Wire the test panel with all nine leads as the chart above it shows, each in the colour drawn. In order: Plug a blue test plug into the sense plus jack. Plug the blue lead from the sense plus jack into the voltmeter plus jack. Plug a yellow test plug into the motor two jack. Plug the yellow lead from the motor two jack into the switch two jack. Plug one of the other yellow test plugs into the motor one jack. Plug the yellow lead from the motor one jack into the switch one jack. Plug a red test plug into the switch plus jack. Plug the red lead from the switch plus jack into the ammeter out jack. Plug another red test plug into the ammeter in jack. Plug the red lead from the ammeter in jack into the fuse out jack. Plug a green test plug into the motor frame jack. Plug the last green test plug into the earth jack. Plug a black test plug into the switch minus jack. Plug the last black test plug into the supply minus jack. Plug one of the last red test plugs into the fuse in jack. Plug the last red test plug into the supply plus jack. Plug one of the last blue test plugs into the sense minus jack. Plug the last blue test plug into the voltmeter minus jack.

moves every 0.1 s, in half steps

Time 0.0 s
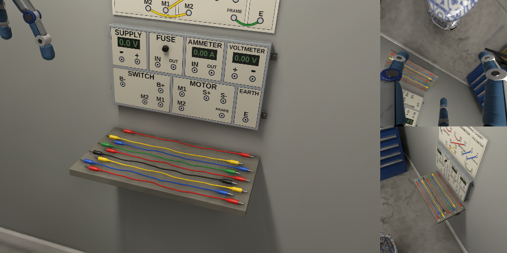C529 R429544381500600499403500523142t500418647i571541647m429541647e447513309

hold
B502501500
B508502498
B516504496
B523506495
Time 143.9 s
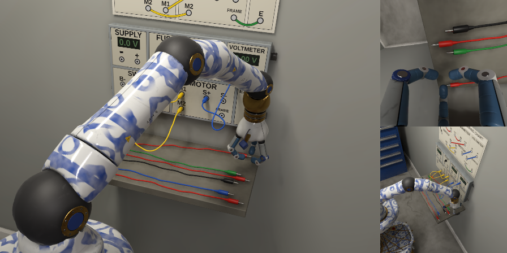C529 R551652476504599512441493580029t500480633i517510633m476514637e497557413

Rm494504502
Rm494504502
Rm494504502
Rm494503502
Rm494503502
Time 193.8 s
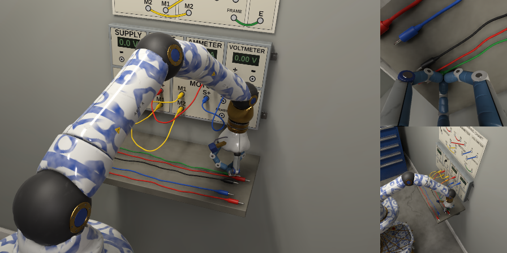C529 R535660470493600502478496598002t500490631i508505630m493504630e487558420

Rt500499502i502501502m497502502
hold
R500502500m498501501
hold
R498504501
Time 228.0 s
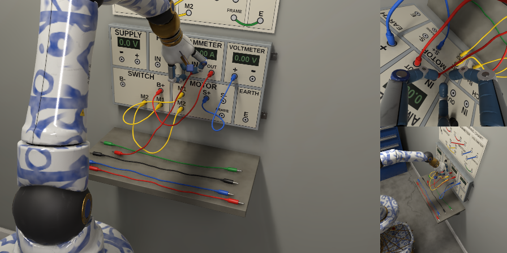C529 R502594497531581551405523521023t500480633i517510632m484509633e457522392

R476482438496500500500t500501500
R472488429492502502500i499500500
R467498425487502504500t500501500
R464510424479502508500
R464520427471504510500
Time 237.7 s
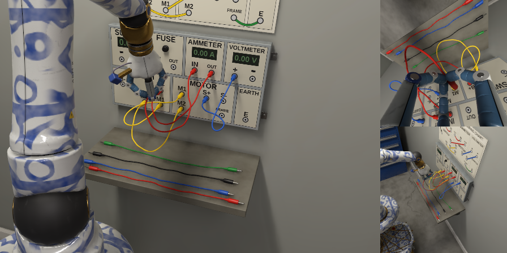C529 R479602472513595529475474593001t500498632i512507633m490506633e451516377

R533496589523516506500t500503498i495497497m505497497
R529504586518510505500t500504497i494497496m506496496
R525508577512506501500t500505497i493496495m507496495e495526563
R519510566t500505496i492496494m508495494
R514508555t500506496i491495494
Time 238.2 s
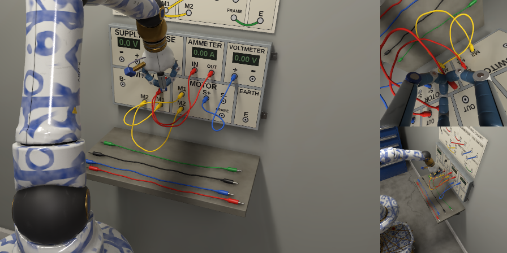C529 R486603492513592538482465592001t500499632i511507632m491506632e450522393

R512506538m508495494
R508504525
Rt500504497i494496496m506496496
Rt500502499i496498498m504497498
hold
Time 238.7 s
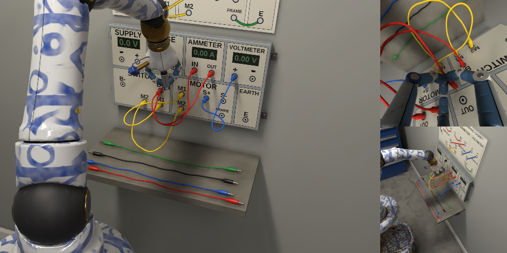C529 R487604497513591539482464592001t500498633i512506633m491506633e451525398

hold
Rt500503498m504497497
R500498500
R504492503500498500500
R504486504500496500500
R506480508500494500500
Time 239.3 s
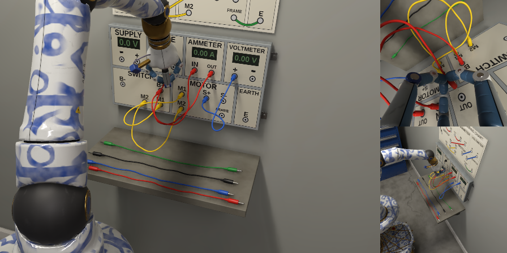C529 R487602497512591539481464591001t500498633i512506633m491506633e452525398

R507478510499492498500
R507484510
R506492508499496498500
R503498505502498499500
hold
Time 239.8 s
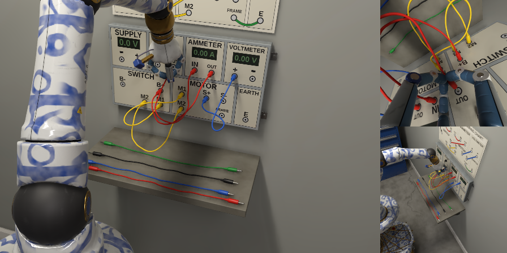C529 R489599500512591539476464590001t500498633i512506633m491506633e453526400

hold
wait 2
R504500503
R504500504497500499500
R504500507
R504500507
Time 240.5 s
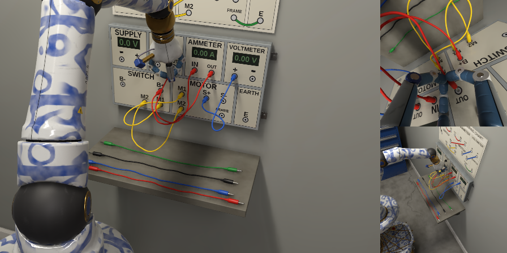C529 R489599500512591539476465591001t500498633i512506633m491506633e453527401

R505502506
R505502506
R504500507
R503500505
R500500500i495497497
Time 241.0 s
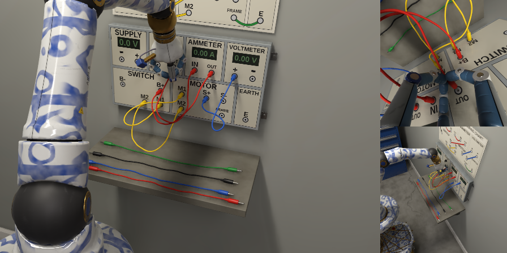C529 R490600502512592538476465591001t500498633i512506633m491505633e454528403

Rt500504497i494497496m505497496
hold
hold
hold
hold
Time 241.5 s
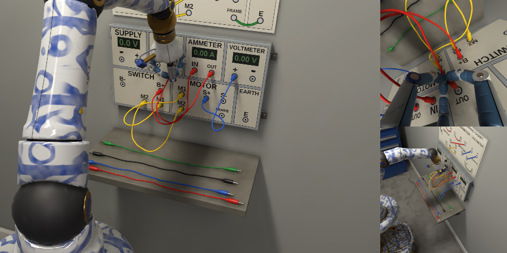C529 R490600502512591539476465591001t500498633i511506633m491505633e454528402

R500496500504500498500t500503498i495498497m504497497
R499494498508500498500
R499490498513500496500
R500490500517500494500m505497497
R499490503518500496500t500504497i494497496m505497496
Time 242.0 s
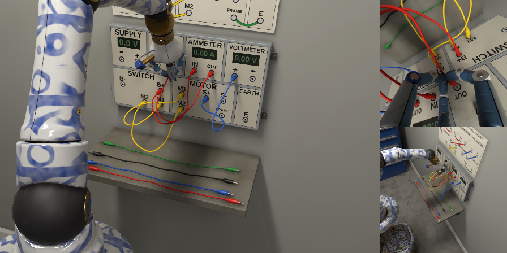C529 R490598502515587546475458587001t500498633i512506633m490505633e453525398

R499490503516500496500t500505497m506497496
R501492502512500496500t500506496i493497495m507496495
R501494502509500496500i492496494m508496494
Rt500507495i491496494m509495494
hold
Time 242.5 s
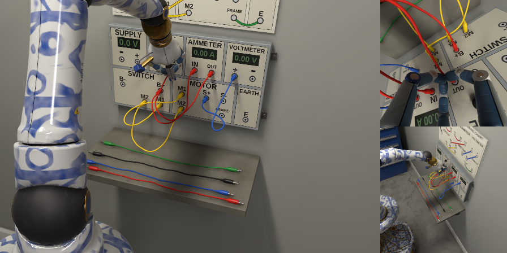C529 R490596502517582554473451583001t500498633i511506633m491505633e452523394

hold
R500500504
R502498513
R504498516
R504498516
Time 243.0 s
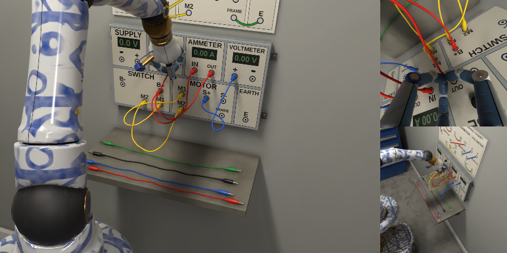C529 R490596503517582554473451583001t500498633i511505633m491505633e452523395

R503500514
R502498513
R503500514
hold
R504502512
hold
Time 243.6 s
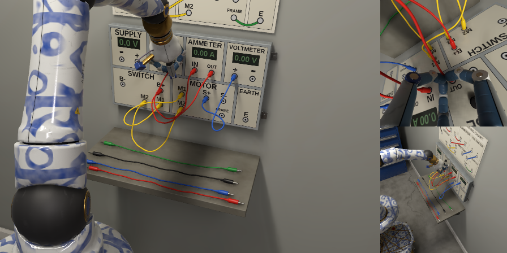C529 R490595504517582554473451583001t500497633i511505633m491505633e452524396

R504502512
hold
hold
hold
R504502512
hold
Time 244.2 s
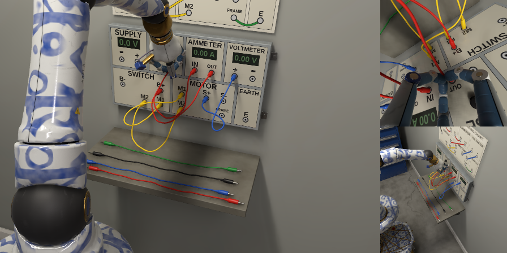C529 R490595505517582554473451583001t500497632i512504633m491504633e452524396

R504504513
hold
hold
R503502510
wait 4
R503502505t500501498i494499496m505498496
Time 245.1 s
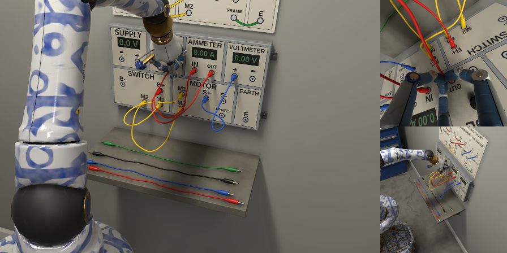C529 R491596506517582554473451583001t500497632i512504633m491504633e452524397

R501498502t500491500i500503498m498502498
R498494496t500485501i504505500m493505500
R495486480t500484501i504506500
R488482463i505505501m494504501
R482480442498500501500t500496500i503502501
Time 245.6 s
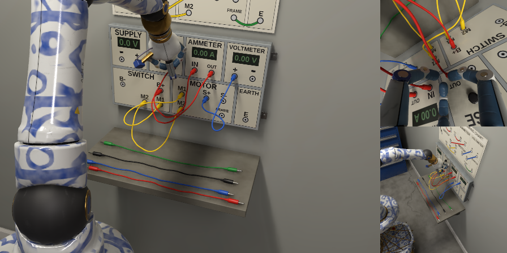C529 R489593502517582555473450583021t500481633i516509632m485509632e452522393

R480482427496500502500i501500501
R480492414492502506500t500501500
R482506406485502510500
R486520404476502514500
R491532402468502516500
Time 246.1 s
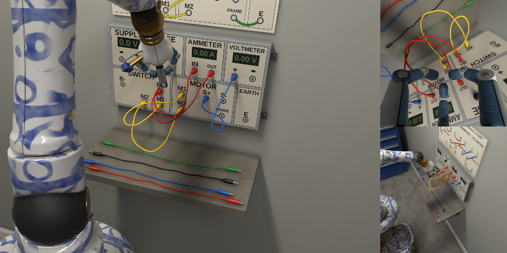C529 R484593480513587547477457587022t500481633i517509633m483510632e453515375

R495540404465504520500
R498544405463504520500
R507546410463504520500
R517550418469504518500
R535558431476506514500
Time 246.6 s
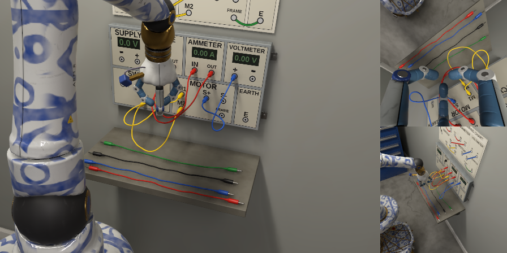C529 R485604455498598520486480597022t500481633i517509633m483510632e455515372

R551564441481508512500
R569568455487508506500
R580570463493508504500
R583572465495508503500
R585572464495510503500
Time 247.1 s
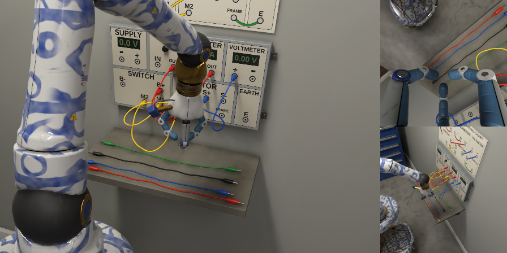C529 R502622443493599510494489599022t500481633i517509633m483510632e460518383

R583572465495510503500e537530562
R583572465496510502500
R585570469496508500500
R584568472496508500500
R577560493496508502500
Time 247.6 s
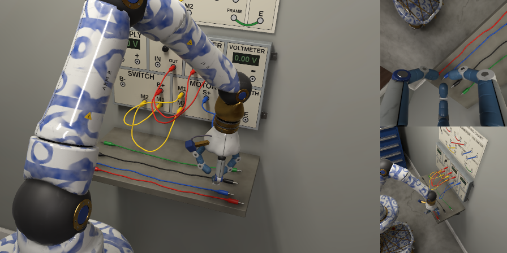C529 R524641434491599506502494600022t500481633i517509633m483510632e473528398

R570550519498508501500
R563536551499508498500
R556526577499506498500
R550518596500504500500
R544514603502504499500
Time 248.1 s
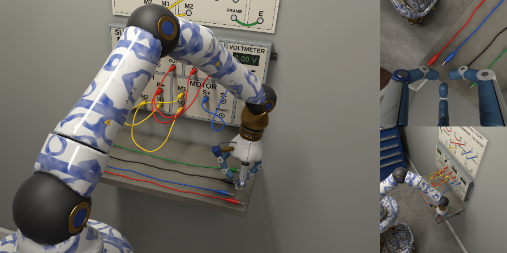C529 R540651448489599504507496600022t500481633i517509633m483510632e486545411

R532512605502504499500e520574546
R518510600
R503508592
R494504577504502498500
R490502556
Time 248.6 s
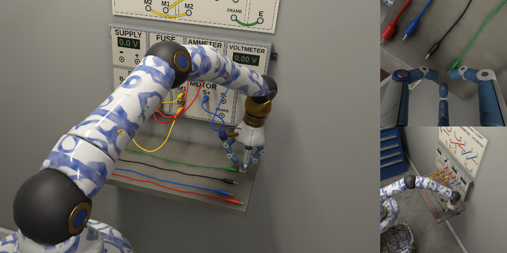C529 R544654471490599505509496599022t500481633i517509633m483510632e491562421

R492500538
R495500518
R496498506
hold
hold
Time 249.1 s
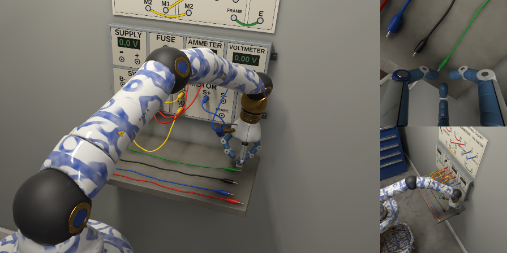C529 R543654476490599506510495599022t500481633i517509633m483510632e491565422

R492504502
R484510504
R473518504499498498500
R470524506
R470528506
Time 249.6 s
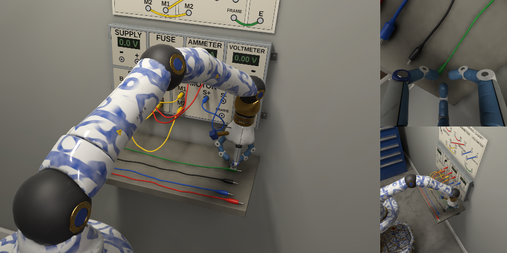C529 R538658477491599506509495600022t500481633i517509633m483510632e488564423

R478528504
R487526502
R494520501
R498514501500498500500
hold
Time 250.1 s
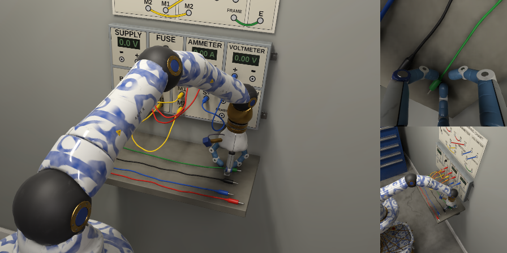C529 R535663478491599505509495600022t500481633i517509633m483510632e487565425

R500502500
R500502500
hold
Rm500500501
Rt500502501i497499500m502499501
Rt500504501i495498500m504498501
Rt500504500
Rt500504500i495497500m504497500
